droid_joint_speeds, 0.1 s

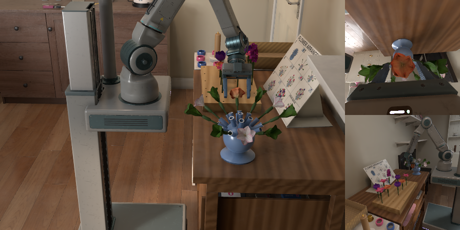R joints -26 29 -5 126 -49 57 -29, 429 -13 177, -1 -72 -70, 100 0 0, 75. Torso joints 529. Base. Camera 243 -1600 889, -3 89 -45, 100 4 0

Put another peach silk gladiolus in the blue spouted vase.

[-0.11, -0.12, 0.12, -0.11, 0.21, 0.27, -0.09, 0.32, 0.001, 0.000, 0.000, 0.00]
